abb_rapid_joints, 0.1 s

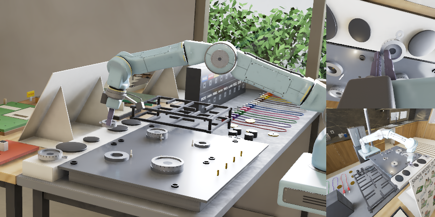R joints -13 64 3 42 -22 73 -30, 780 183 106, 19 7 -98, 41 -91 1, 7. Torso joints 516. Base. Camera -148 1700 585, 42 -88 -23, -90 -44 5
MoveAbsJ [-12.9,64.1,3.0,42.5,-21.9,72.8,-29.7], vmax, fine, tool0;
g_MoveTo 7.1;
Set_torso [516.1];
Set_base [0.0,0.0,0.0];

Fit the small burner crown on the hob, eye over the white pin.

MoveAbsJ [-11.5,58.2,4.9,53.7,-20.6,66.6,-31.4], vmax, fine, tool0;
g_MoveTo 0.0;
